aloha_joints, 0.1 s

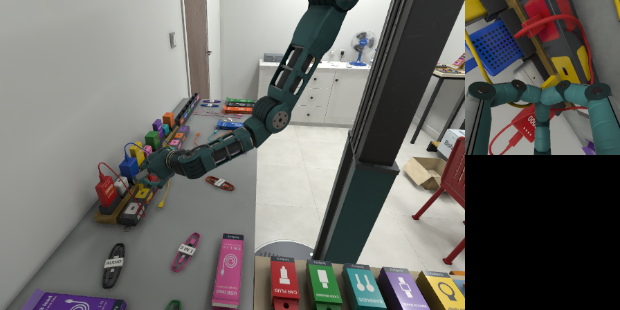R joints -43 20 54 -83 -63 -36, 575 246 83, 75 16 -65, -51 77 -40, 0, tips 0 -9 137, 5 3 135, -9 5 137. Torso joints 836. Base. Camera 107 762 580, 24 -81 -53, -96 -30 1
[-0.744, 0.349, 0.934, -1.440, -1.093, -0.633, 0.00, 0.000, -0.009, 0.137, 0.005, 0.003, 0.135, -0.009, 0.005, 0.137, 0.836, 0.000, 0.000, 0.000]

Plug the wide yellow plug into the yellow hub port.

[-0.742, 0.346, 0.941, -1.438, -1.093, -0.637, 0.00, 0.000, 0.000, 0.131, -0.005, -0.003, 0.127, 0.003, -0.002, 0.128, 0.836, 0.000, 0.000, 0.000]
